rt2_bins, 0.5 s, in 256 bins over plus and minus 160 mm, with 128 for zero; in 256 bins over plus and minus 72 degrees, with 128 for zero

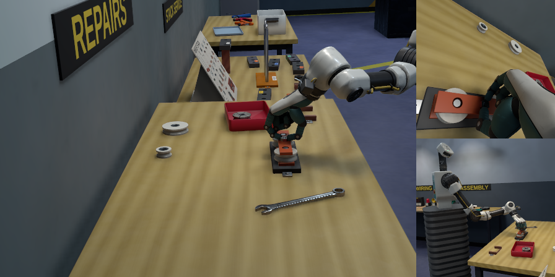R 524 -346 47, 0 0 -100, 34 -94 0, 6, tips 17 32 107, 18 60 109, 6 45 62, -10 43 56, -22 42 51. Base. Camera 1541 541 534, -62 -71 -33, -75 66 -4

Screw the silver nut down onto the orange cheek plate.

0 129 128 128 129 128 204 218 128 125 128 127 133 128 128 128 134 128 127 134 128 127 133 128 128 128
